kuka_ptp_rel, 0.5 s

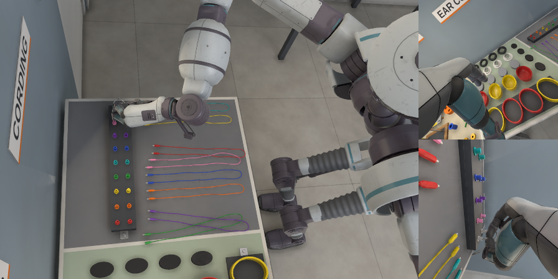R joints 138 38 -120 117 -158 86 -128, 811 -196 49, 41 -71 -57, 90 43 12, 0, tips 24 47 133, 28 67 136, 9 55 81. L joints 5 68 76 133 88 -100 22, 435 518 253, 0 0 -100, -100 0 0, 119, tips 21 14 152, 30 -130 154, 6 -130 154. Torso joints 284. Base. Camera 805 437 1068, -22 -44 -87, -98 11 19

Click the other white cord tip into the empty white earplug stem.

R: PTP_REL {A1 -0.10, A2 -0.04, A3 -0.04, A4 -0.05, A5 -0.10, A6 0.00, A7 0.08}
R: GRIP(0.6)
R: SET_thumb({thumb_x 0.7, thumb_y 3.5, thumb_z -1.2})
R: SET_index({index_x -0.1, index_y -3.3, index_z -1.3})
R: SET_middle({middle_x 0.0, middle_y 0.0, middle_z -1.1})
